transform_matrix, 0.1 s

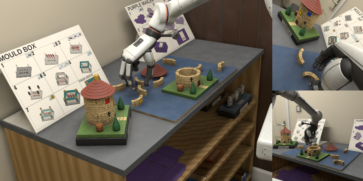R 673 36 56, 0 0 -100, 65 76 0, 36, tips 22 37 176, 33 94 178, 9 95 178, -14 57 94, -31 56 84. Base. Camera 31 1316 708, 41 -80 -43, -90 -43 -6
matrix: -0.763 0.647 0.000 0.673 0.647 0.763 0.001 0.036 0.001 0.001 -1.000 0.056; gripper: 0.036; thumb: 0.022 0.037 0.176; index: 0.033 0.094 0.178; middle: 0.009 0.095 0.178; ring: -0.014 0.057 0.094; little: -0.031 0.056 0.084
base: 0.000 0.000 0.000

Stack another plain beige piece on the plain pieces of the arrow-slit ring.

matrix: -0.762 0.647 0.001 0.674 0.647 0.762 0.001 0.035 0.000 0.001 -1.000 0.050; gripper: 0.029; thumb: 0.022 0.040 0.176; index: 0.033 0.088 0.178; middle: 0.009 0.090 0.178; little: -0.030 0.056 0.084
